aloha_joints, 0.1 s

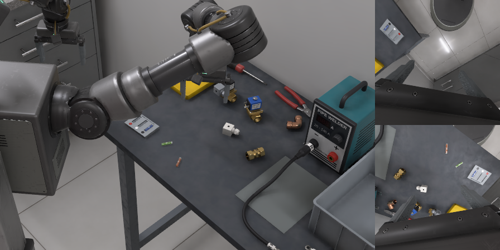R joints -22 121 9 120 -62 17 133, 379 -507 176, 0 0 -100, 0 100 0, 110. L joints 130 -15 -120 92 -46 37 -159, 450 -83 219, 0 0 -100, 0 100 0, 110. Torso joints 757. Camera -929 -554 1360, 71 5 -71, 9 -100 2
[2.268, -0.268, -2.103, 1.604, -0.802, 0.644, -2.768, 1.00, -0.377, 2.108, 0.149, 2.094, -1.081, 0.294, 2.313, 1.00, 0.757]

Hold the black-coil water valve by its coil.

[2.272, -0.264, -2.098, 1.608, -0.806, 0.647, -2.768, 1.00, -0.372, 2.111, 0.149, 2.093, -1.083, 0.300, 2.312, 1.00, 0.733]
